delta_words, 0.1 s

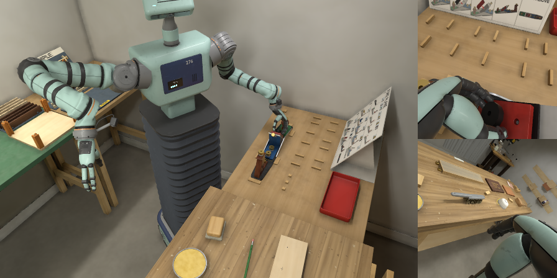R -364 661 654, 1 100 0, 2 0 -100, 81, tips 13 -10 103, 18 89 104, 3 90 105. L 310 1006 1272, -33 71 -63, -82 -54 -18, 39, tips 13 -14 105, 20 -66 105, 5 -65 105. Base. Camera 1081, -3 63 77, 100 5 0

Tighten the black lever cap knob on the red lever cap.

R right 0 L right 1 near 1 tipaway 9 ccw 19 tipleft 17 close 5t500495500i500504500m500504500 B500500500
